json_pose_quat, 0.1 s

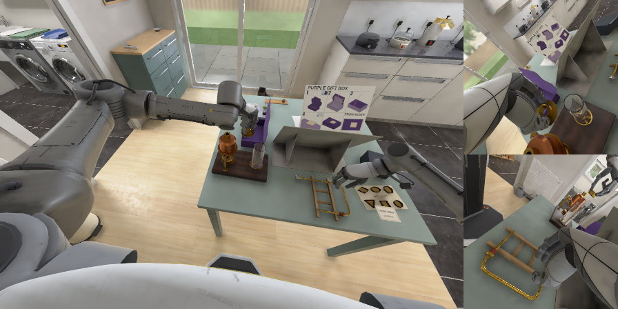R 539 -448 90, 0 0 -100, 4 100 0, 28, tips 15 28 134, 26 73 135, 7 73 135, -11 43 71. L 661 14 267, 0 0 -100, -86 50 0, 28, tips 15 -28 134, 26 -72 135, 7 -72 135, -11 -47 60. Base. Camera 132 10 734, 62 9 -78, 14 -99 0
{"right": {"position": [0.539, -0.448, 0.090], "rotation": [0.001, -0.018, -1.000, 0.002], "gripper": 0.028, "thumb": [0.015, 0.028, 0.134], "index": [0.026, 0.073, 0.135], "middle": [0.007, 0.073, 0.135], "ring": [-0.011, 0.043, 0.071]}, "left": {"position": [0.661, 0.014, 0.267], "rotation": [0.001, -0.498, 0.867, 0.001], "gripper": 0.028, "thumb": [0.015, -0.028, 0.134], "index": [0.026, -0.072, 0.135], "middle": [0.007, -0.072, 0.135], "ring": [-0.011, -0.047, 0.060]}, "base": [0.000, 0.000, 0.000]}

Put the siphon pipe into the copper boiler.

{"right": {"position": [0.528, -0.474, 0.083], "rotation": [0.001, -0.022, -1.000, 0.001], "thumb": [0.015, 0.029, 0.134], "ring": [-0.011, 0.043, 0.072]}, "left": {"position": [0.655, -0.012, 0.249], "gripper": 0.014, "thumb": [0.013, -0.049, 0.128], "index": [0.024, -0.062, 0.133], "middle": [0.007, -0.062, 0.132], "ring": [-0.011, -0.046, 0.061]}}
